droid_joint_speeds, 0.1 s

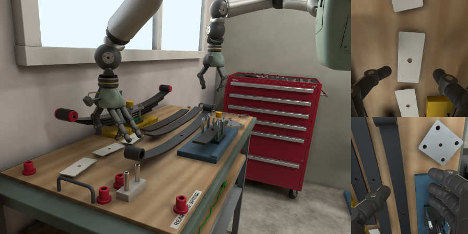R joints 116 58 -126 108 -74 9 -44, 488 -364 189, -1 -1 -100, -100 0 1, 54, tips 0 -37 145, 23 35 146, 0 35 147, -23 35 147. L joints 91 2 -127 47 -62 24 -45, 671 109 75, 0 1 -100, 99 -10 0, 59, tips 0 43 145, 23 -100 131, 0 -34 146, -23 -102 129. Torso joints 806. Base. Camera 176 723 343, 39 -88 -26, -91 -41 5

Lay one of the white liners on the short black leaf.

[0.00, 0.00, 0.00, 0.00, 0.00, 0.00, 0.00, 0.57, 0.000, 0.000, 0.000, 0.000, 0.000, 0.000, 0.000, 0.000, 0.000, 0.000, 0.000, 0.000, 0.00, 0.00, 0.00, 0.00, 0.00, 0.00, 0.00, 0.54, 0.000, -0.025, -0.001, 0.000, 0.000, 0.000, 0.000, 0.000, 0.000, 0.000, 0.000, 0.000, 0.000, 0.000, 0.000, 0.00]
